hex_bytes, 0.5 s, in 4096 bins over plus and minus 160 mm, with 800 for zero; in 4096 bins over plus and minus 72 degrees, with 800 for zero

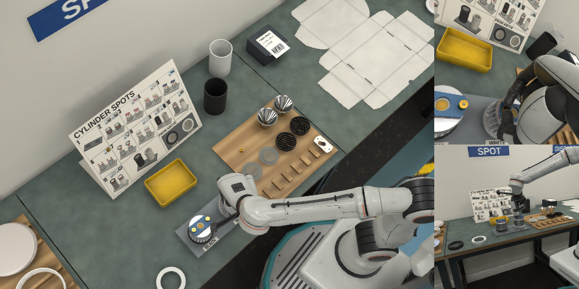R 94 1480 529, -1 100 1, -30 -1 95, 0, tips 21 52 154, 26 79 156, 9 64 89, -14 61 79, -31 59 72. Base. Camera 1566, 4 89 45, 100 -4 0

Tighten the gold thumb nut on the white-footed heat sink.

8017FF7FE80C8049A2FFA80C80D7FF800800800800800800800800800800800800800800800
